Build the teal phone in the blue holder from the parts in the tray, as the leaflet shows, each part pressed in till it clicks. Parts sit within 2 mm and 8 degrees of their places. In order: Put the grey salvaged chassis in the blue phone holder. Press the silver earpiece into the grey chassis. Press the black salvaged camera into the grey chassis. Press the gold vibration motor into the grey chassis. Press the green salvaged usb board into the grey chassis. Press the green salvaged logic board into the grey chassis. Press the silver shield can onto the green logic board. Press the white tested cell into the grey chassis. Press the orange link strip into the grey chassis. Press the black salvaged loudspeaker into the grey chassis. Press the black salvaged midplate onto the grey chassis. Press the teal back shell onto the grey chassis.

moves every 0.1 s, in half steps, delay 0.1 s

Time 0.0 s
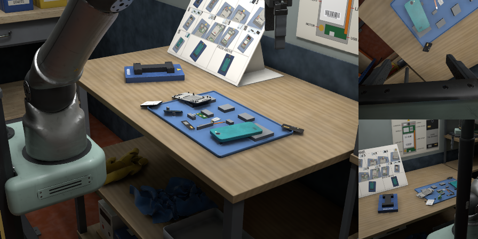C525 R550574506507600507499493600110e468537460

hold
R501502502
R499506509
R499512520499500503500
R497520531498500507500e513492521
R496530545497498508500e514488531
R492536555495498509500e517488536
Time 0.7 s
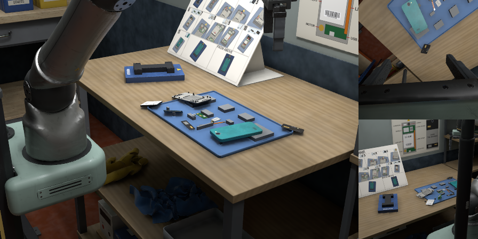C525 R550577510504600506500494600110e470536462

R486542563495500510500e519486542
R482548569496502512500e519484548
R477554573494504513500e519482555
R472556576493504514500e518480562
R466558576492506512500e513480566
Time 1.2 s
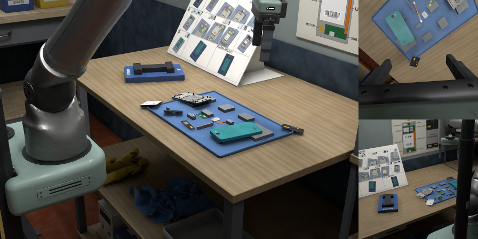C525 R545590528494600501501499600110e475532475

R460558572491508510500e506478571
R456556567491512510500e501476573
R451552562491514510500e495476575
R449548557490516508500e488478573
R449542550491520504500e481476572
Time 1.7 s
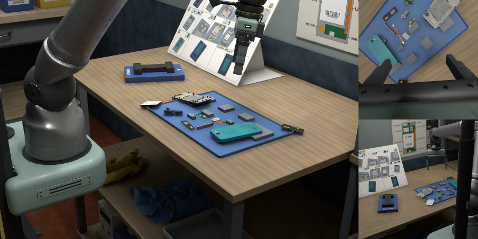C525 R534606548482598494510508599110e477526495

R450536543492522501500e473476569
R452530536492524501500e469478564
R454524531493526498500e463478558
R459518527497526497500e458478551
R462512524498526494500e455480544
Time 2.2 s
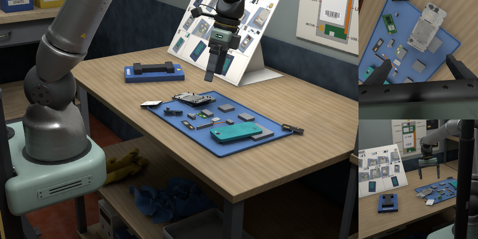C525 R520616559479597490531517594110e469520513

R466508522500528494500e454480535
R469502519503528492500e453482527
R474498515503528492500e452484521
R477494513504526494500e456486515
R482494514506526493500e459488510
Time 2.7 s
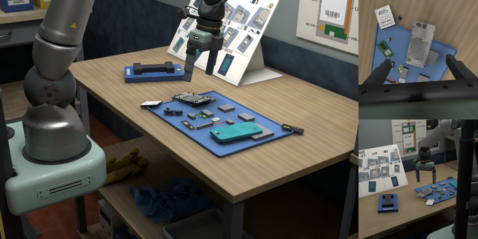C525 R511617565483598496556513582110e456515522

R483494511506524493500e461490505
R487492510507520495500e466490501
R490492506507518495500e471492498
R491492506507516495500e475492497
R491494506506512498500e481494497
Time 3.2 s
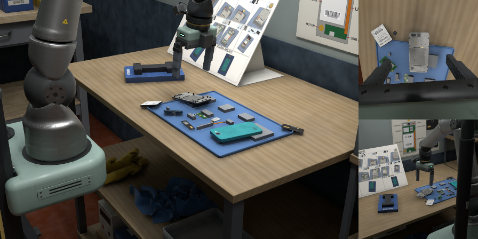C525 R507615568488599505573505568110e447512524

R495496504504508499500e488498498
R497498503502506499500
hold
R500500500
hold
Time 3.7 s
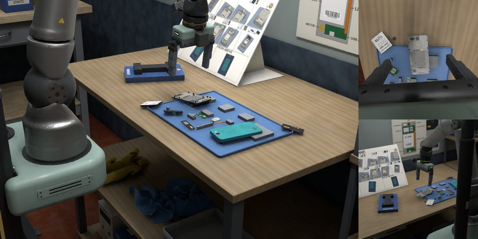C525 R505614569491599509578502562110e443511523

hold
R500518500
R500536500
R500550500
R500554500502500499464
R500548500
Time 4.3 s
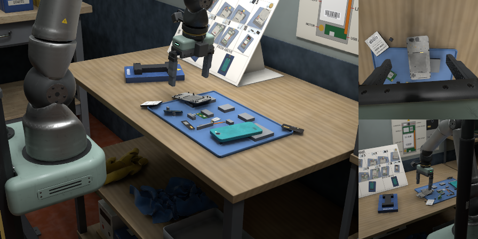C525 R505623569490599509578502563110e447512525

R500534500
R500518500
R500506500
hold
hold
hold
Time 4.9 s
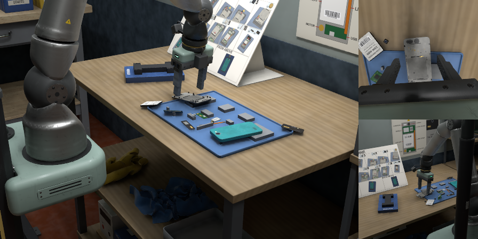C525 R505629569491599510578501563074e451514527

hold
R498510501500500500492
R498520501
R498520501
R498516501
R498512501
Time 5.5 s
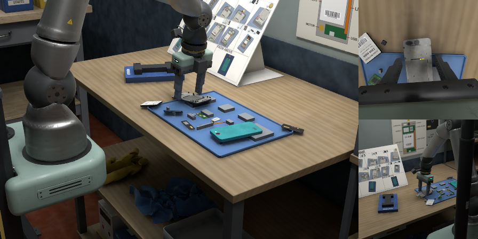C525 R505633569491599510578501563066e452514528

R500510500
R500506500
hold
hold
R500502500500500500460
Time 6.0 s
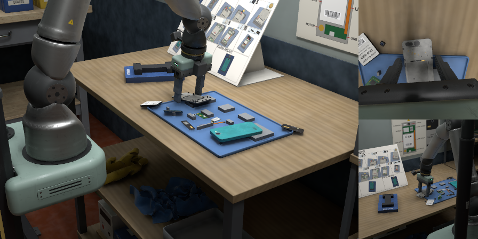C525 R505635569491599510578501563066e454515529

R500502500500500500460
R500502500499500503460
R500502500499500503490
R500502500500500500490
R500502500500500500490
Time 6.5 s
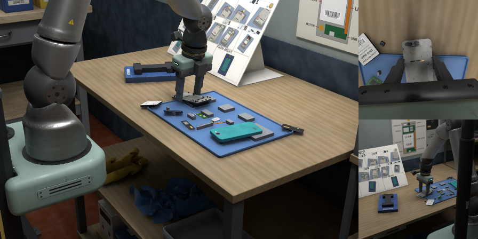C525 R505635569490599510578502563055e454515529

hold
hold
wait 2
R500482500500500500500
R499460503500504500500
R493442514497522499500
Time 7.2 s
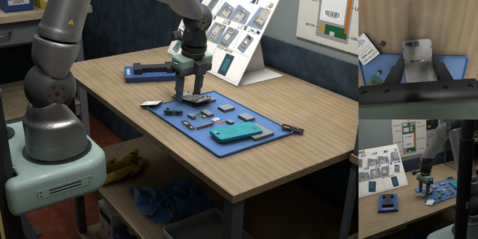C525 R505633569490599510578502563055e453515528

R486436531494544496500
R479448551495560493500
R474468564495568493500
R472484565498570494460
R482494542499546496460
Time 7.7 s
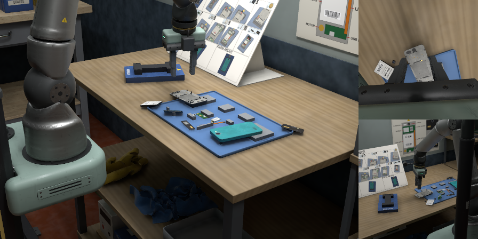C525 R500619579499600508597499523045e443512527

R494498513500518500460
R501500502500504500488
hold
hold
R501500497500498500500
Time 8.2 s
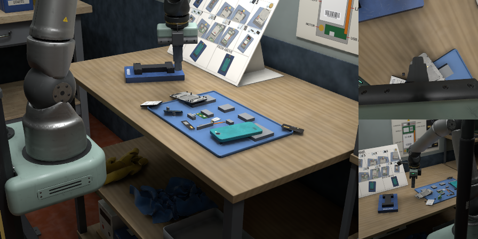C525 R498618585502600507600498502000e441511528

R508502482501490502500
R515504462501478502540
R524506441503460503540
R529510431504444505540
R524532446504444505526
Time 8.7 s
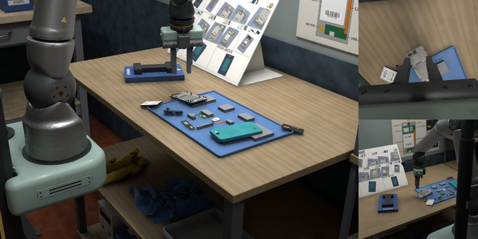C525 R501619577499600509598499520040e442511525

R514552469506450504500
R505552485503466503500
R500540496501484502500
R499522503500494500500
hold
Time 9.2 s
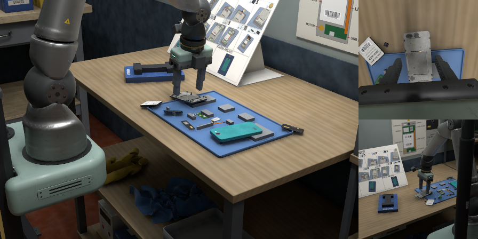C525 R505630569492599511583501555066e450513527

hold
R500500500
R500502500
R498510501
R498516501
R501516502
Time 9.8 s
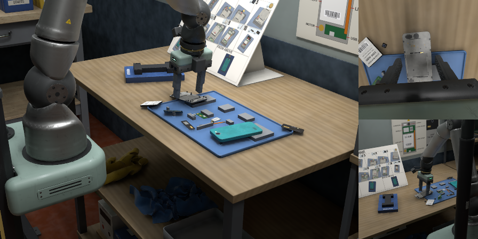C525 R505632569492599511583501556066e451514528

R500512500
R500506500502500499500
R500502500
hold
hold
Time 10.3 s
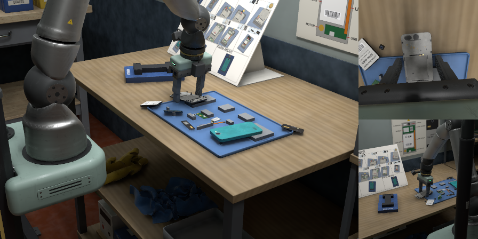C525 R505635569492599511583500556066e453514528

R500500500500500500460
R500500500500500500460
R500500500500500500460
R500500500500500500490
R500500500500500500490
R500500500500500500490
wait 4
R500482500
R499460503500504500500
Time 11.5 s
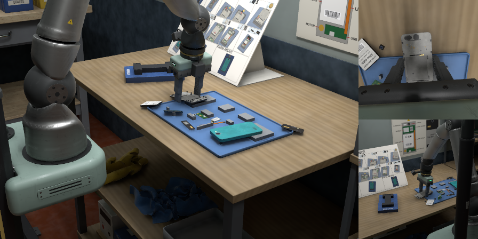C525 R505635569492599511583500556055e453514528

R493444514497520499500
R486438529495540498500
R476446548496556495500
R470464561496566495500
R469480568498570494500
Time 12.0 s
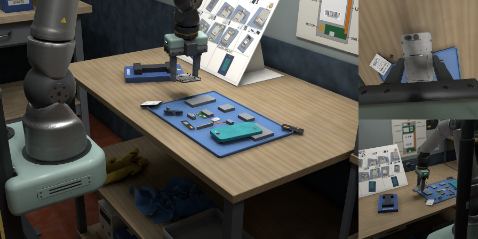C525 R501621575498599510595499530055e443511525

R470492566500572494500
R470496561502572495500
R470500561504570494500
R470502561506570493500
R472502560506572493500
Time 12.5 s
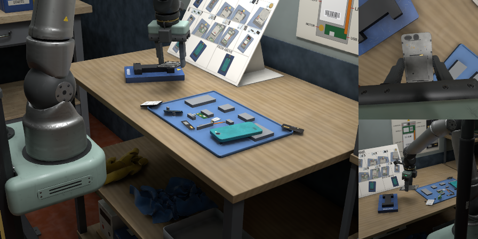C525 R493618593510599508593494464055e439511529

R470502561508572493500
R469504564510570494500
R467502569514570492500
R467504569513568490500
R469512562512558493500
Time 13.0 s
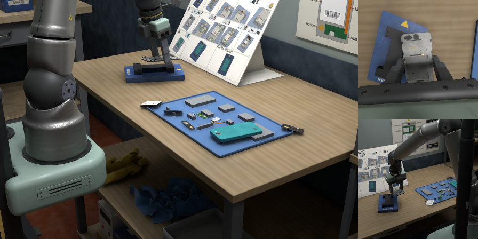C525 R485619611521598506549494413055e437514539

R477522550511544496500
R488528529507528497500
R497530508504514499500
R500518500
hold
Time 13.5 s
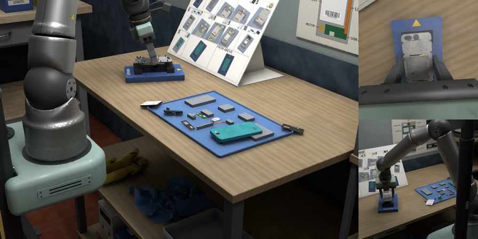C525 R480625622527596504515500401055e436517550

R499500498
hold
hold
R500506500499502498500
R500512500
R500512500
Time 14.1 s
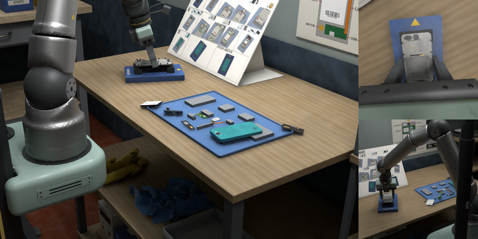C525 R479627622528596504514500401055e436518550

R502506499
R502504499
R500504500
R500510500
R500516500
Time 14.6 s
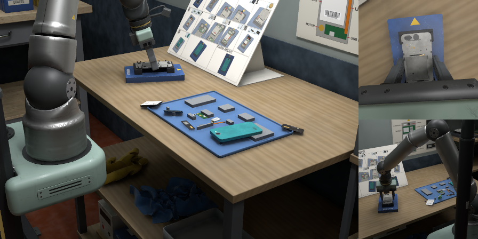C525 R480628622528596504514500401055e436518552

R500524500
R500528500
R500528500
R500526500
R500516500499500503500
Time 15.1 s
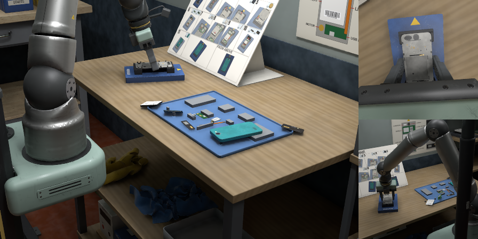C525 R480628622529596504514500401055e436518552

R500504500
R500500500
R500500500499500503510
R500500500499500503506
hold
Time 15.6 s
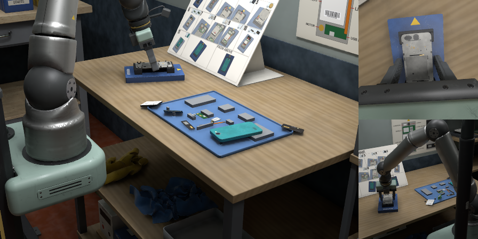C525 R480628622528596504514500401065e436518552

hold
hold
hold
R499478498
R502458493500502500500
R511458463501506504500
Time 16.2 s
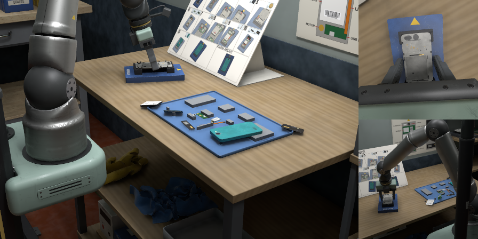C525 R480627621528596503514500401061e436518551

R525470432502510506500
R532480408503514507500
R535490398504518509461
R538496395504522509500
R537498393502524510500
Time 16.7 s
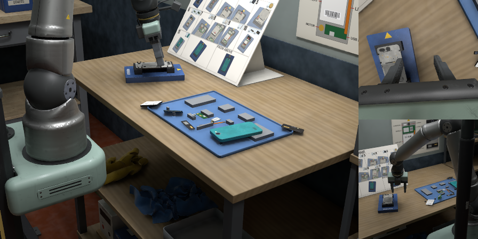C525 R486619602523597503502503400053e435512535

R537500393503524512500
R536500395503526512500
R538500395501526513500
R537500393501526513500
R537502393500524511500
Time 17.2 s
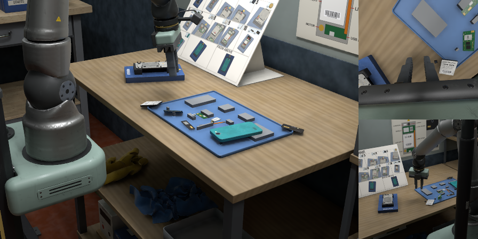C525 R497619572512599502478505402022e434510522

R536504395500522511500
R537508397500522511500
R535516402497520510500
R527528422498514505500
R521538444499510503500
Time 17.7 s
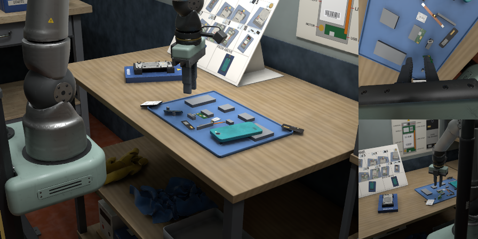C525 R507621544502600501457502410022e436509518

R509540468499506503500
R503536490498504501500
R500520500
R500506500
R500500500
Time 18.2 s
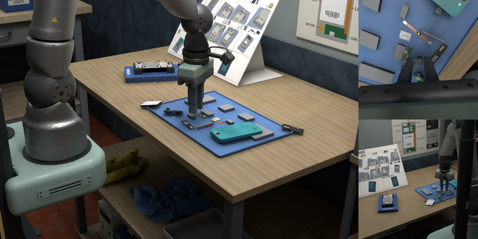C525 R509630536500600500452500412022e443511522

hold
hold
R501510502
R503518501
R502516499
R500512500501500502500
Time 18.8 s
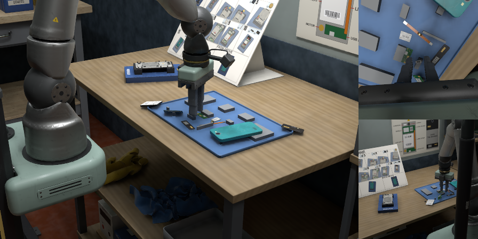C525 R510632536501600500452500412022e444511523

hold
R500504500
hold
R500500500500500500496
hold
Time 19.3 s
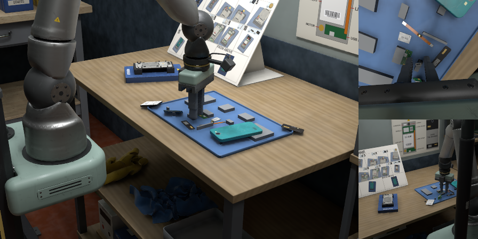C525 R510634536500600500452500412022e446512524

R500500500500500500496
hold
R500500500500500500496
hold
R500500500500500500497
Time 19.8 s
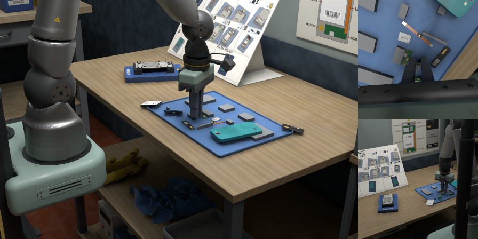C525 R510634536500600500452500412011e446512524

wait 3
R500478500
R498454505500498500500
R495444530500494500500
R489446560500490500500
R483460586498486501500
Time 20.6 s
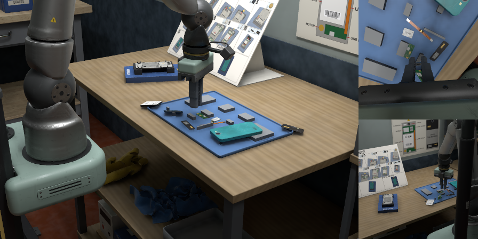C525 R509625539500600500454500411011e440510521

R479476605498482501500
R478490614501478502500
R478496612501476502500
R478498614501476502500
R478500614501474502500e511512554
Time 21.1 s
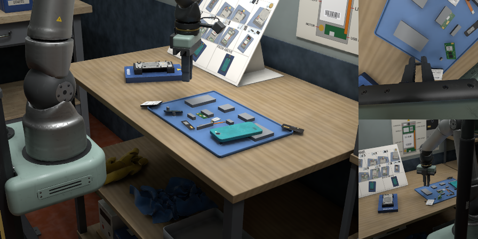C525 R504619567499600499471499404011e440511527

R478500614503474501500
R476502615503474501500
R479502611501476502500
R478500614501476502500
R478500612503478501500
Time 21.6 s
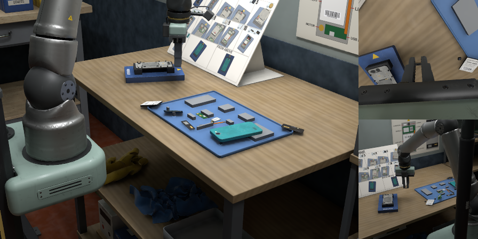C525 R497619599498600499495499400011e444516542

R479502605502482499500
R483508593500486500500
R486516574501490502500
R493526542502494499500
R496532512502496499500
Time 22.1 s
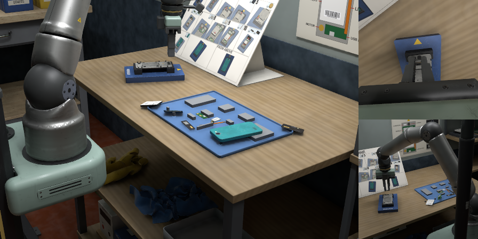C525 R492621626497600499512499401011e448524558

R500520500
hold
hold
R499504498
R501506497501500497500
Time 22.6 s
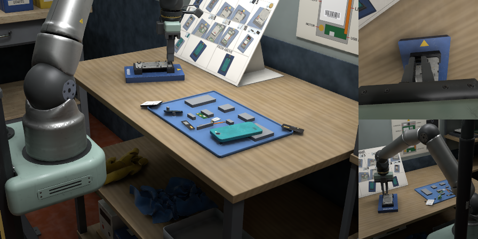C525 R492625627497600500513500401011e448526560

R502506499
R500504500
R500504500
R500502500500502500506
hold
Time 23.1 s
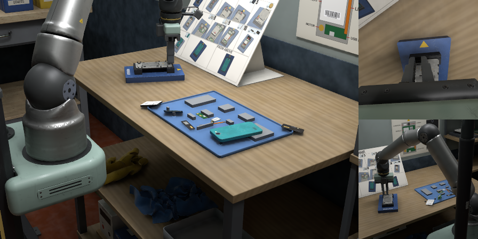C525 R492626627499600500513500401011e448526560

R500500500500500500500
R500494500
R498488501500500500496
R495490498
R490498495500500500497
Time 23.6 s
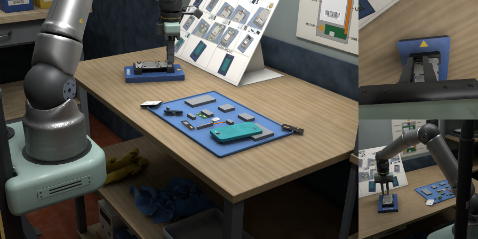C525 R492625627499600500513500401013e448525560

R491500495
hold
hold
R500502500500500500497
hold
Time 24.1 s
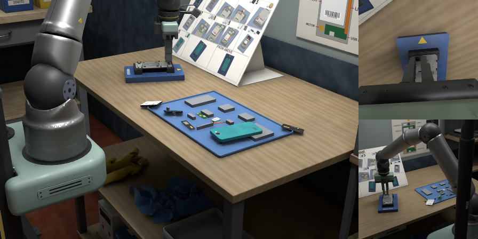C525 R490625626499600500513500401010e447524559

R500500500500500500497
R500504500
R500508500
R500508500
R501506502
